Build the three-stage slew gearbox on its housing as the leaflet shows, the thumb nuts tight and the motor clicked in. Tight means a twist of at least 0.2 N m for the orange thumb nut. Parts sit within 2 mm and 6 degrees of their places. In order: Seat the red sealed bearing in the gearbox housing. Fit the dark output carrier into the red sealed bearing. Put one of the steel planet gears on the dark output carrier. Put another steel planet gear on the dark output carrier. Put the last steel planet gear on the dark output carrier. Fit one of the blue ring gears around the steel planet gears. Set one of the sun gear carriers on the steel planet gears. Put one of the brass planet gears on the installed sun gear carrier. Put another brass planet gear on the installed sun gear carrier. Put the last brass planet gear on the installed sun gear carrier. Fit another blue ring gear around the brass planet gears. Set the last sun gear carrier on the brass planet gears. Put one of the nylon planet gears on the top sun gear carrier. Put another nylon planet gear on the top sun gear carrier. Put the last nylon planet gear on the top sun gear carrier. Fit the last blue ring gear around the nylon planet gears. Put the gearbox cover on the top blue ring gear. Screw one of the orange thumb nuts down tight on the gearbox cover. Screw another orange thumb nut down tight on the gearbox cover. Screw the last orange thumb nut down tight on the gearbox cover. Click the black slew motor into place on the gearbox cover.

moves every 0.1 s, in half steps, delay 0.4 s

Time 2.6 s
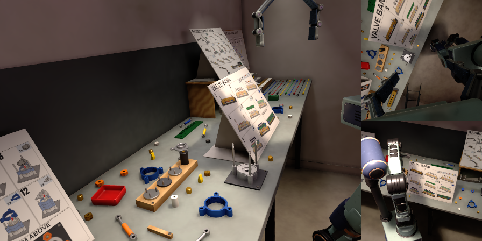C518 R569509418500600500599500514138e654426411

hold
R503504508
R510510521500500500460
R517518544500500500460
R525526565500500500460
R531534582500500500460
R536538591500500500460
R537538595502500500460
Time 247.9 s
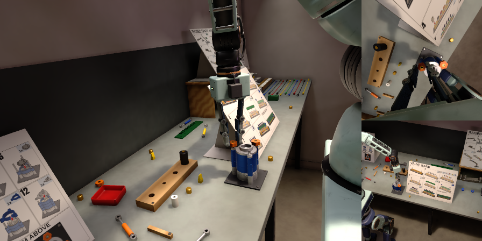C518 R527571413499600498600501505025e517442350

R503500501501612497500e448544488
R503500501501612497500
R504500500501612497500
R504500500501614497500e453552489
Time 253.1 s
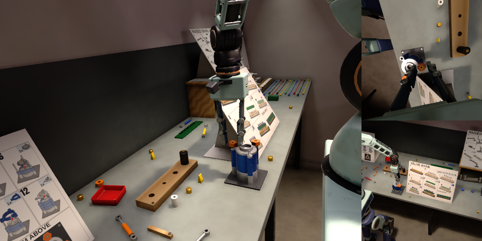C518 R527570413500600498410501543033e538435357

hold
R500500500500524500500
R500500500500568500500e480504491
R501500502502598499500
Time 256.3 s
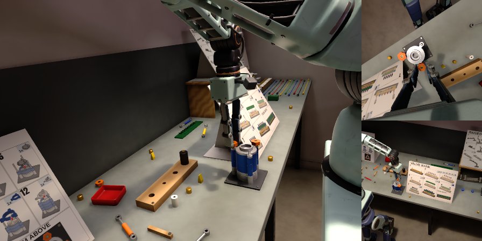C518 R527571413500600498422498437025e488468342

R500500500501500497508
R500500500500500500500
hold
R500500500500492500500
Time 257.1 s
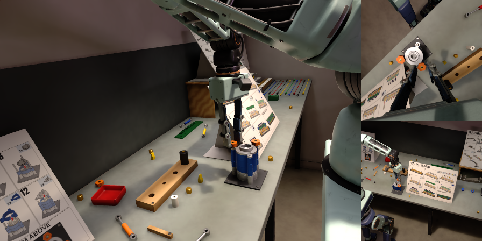C518 R527571413500600498417499445033e487470342

R500498500498390501500
R501500502498390501500e538458507
R500500500498392501500
R500500500498394501500
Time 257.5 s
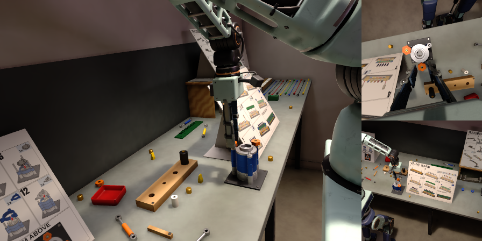C518 R527571413500600498464499407033e491464343

R500498500498394501500e541462510
R500498500498392501500
R500500500498392501500
R501500502498392501500e543470513
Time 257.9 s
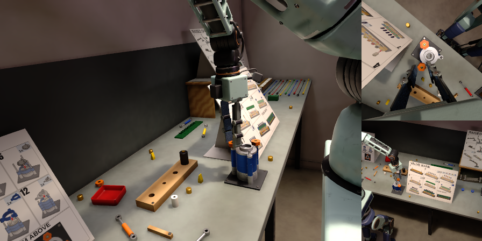C518 R527571413500600498543498410033e499455345

R500500500498392501500
R497500499498392501500
R500500500498394501500e542476511
R500498500499392503500
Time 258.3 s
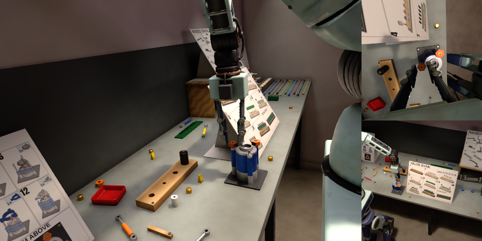C518 R527571413500600498595499469033e509447347

R500500500499394503500e538482512
R500500500498392501500
R499500498500392500500
R500500500500392500500
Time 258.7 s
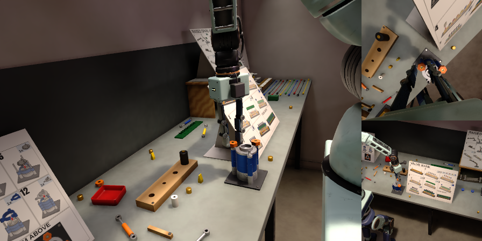C518 R527571413500600498588500547033e518441350

R502500499498392501500
R500500500498394501500e525492510
R500500500498392501500
R499500498498392501500
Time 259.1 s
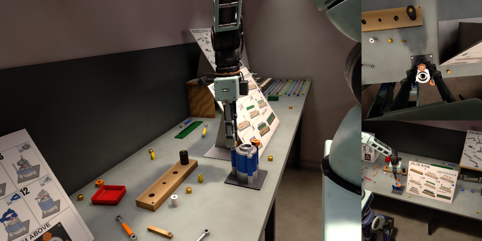C518 R527570413500600499526501596033e527438353

R500500500499392503500
R500500500499400503500
R500500500500436500500
hold
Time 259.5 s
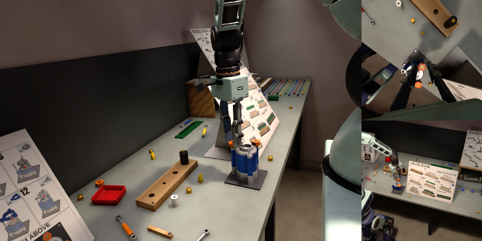C518 R527570413501600498449502586033e533436355

hold
hold
R500500500500500500477
hold
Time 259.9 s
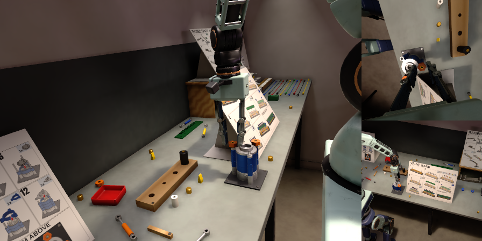C518 R528570413501600498410501543033e538435357

hold
hold
R500500500500508500500e493502497
R500500500500546500500e486502492
R500500500500586500500
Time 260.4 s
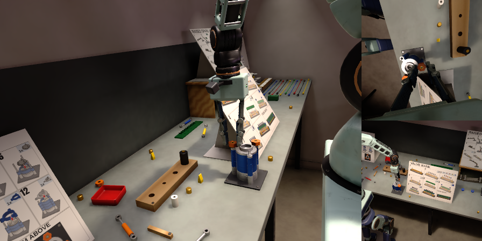C518 R528570413501600498410501543025e538435357

R500500500502604499500
R500500500502606499500
R500498500502608499500e469506489
R500498500502608499500
